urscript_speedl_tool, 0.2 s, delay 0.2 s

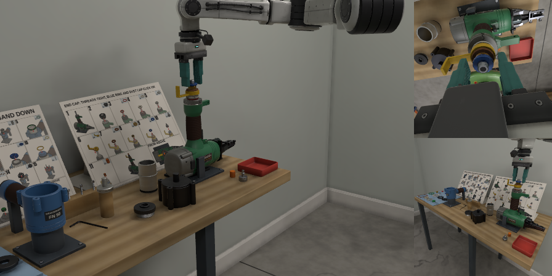R -54 249 1494, 0 100 0, 66 0 75, 46. Camera 555, -1 28 96, 100 3 0

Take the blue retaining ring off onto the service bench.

speedl(in_tool([-0.001, 0.000, -0.006, 0.00, 0.00, 0.00]), a=5)
rq_move(255)
